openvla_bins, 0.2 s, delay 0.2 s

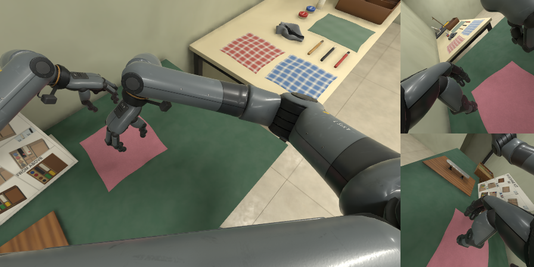R -205 19 571, -1 53 85, -80 50 -33, 52, tips 17 13 124, 27 80 124, 6 81 125, -13 40 67. L -324 -102 642, 0 52 85, -78 53 -32, 52, tips 16 -13 124, 27 -81 124, 6 -81 125, -13 -40 67. Base. Head -6 58. Camera 660, 0 -53 -85

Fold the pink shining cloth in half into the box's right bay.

121 133 138 128 125 126 138 128 128 128 128 128 128 128 128 128 128 128 128 123 132 139 130 129 125 138 128 128 128 128 128 128 128 128 128 128 128 128 128 128 128 128 128
